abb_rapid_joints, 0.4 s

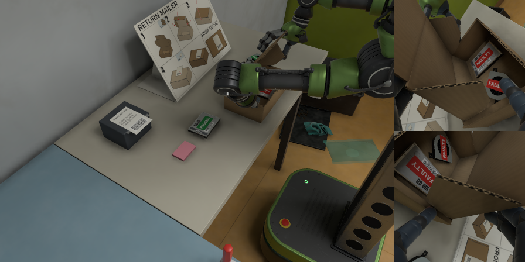R joints -5 -14 100 17 -80 -52, 425 -61 119, 42 72 -54, 38 40 83, 64, tips 0 -41 145, 12 40 147, -12 42 147. L joints 18 -8 90 30 -101 -78, 393 131 133, 22 -91 -35, -49 21 -85, 105, tips 0 64 144, 12 -58 146, -12 -57 147. Torso joints 811. Base. Camera 75 902 758, 40 -57 -72, -83 -55 -3
T_ROB_R: MoveAbsJ [-5.1,-14.3,100.0,17.2,-80.1,-51.6], vmax, fine, tool0;
T_ROB_R: g_MoveTo 64.4;
T_ROB_R: Set_thumb [0.0,-40.6,145.4];
T_ROB_R: Set_index [11.5,40.1,146.7];
T_ROB_R: Set_middle [-11.5,41.6,146.6];
T_ROB_L: MoveAbsJ [18.1,-8.0,89.8,29.9,-101.5,-78.3], vmax, fine, tool0;
T_ROB_L: g_MoveTo 104.7;
T_ROB_L: Set_thumb [0.0,64.0,144.2];
T_ROB_L: Set_index [11.5,-58.2,146.4];
T_ROB_L: Set_middle [-11.5,-57.4,147.1];
Set_torso [811.3];
Set_base [0.0,0.0,0.0];

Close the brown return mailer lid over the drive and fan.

T_ROB_R: MoveAbsJ [-3.6,-13.3,98.9,15.2,-77.9,-58.1], vmax, fine, tool0;
T_ROB_R: g_MoveTo 70.7;
T_ROB_R: Set_thumb [0.0,-45.8,145.7];
T_ROB_R: Set_index [11.5,37.9,146.7];
T_ROB_R: Set_middle [-11.5,41.8,147.0];
T_ROB_L: MoveAbsJ [17.8,-9.7,89.2,34.0,-91.8,-87.0], vmax, fine, tool0;
T_ROB_L: g_MoveTo 119.5;
T_ROB_L: Set_thumb [0.0,77.8,139.6];
T_ROB_L: Set_index [11.5,-58.2,146.3];
T_ROB_L: Set_middle [-11.5,-57.8,147.0];
Set_torso [810.2];
Set_base [0.1,-0.1,0.0];
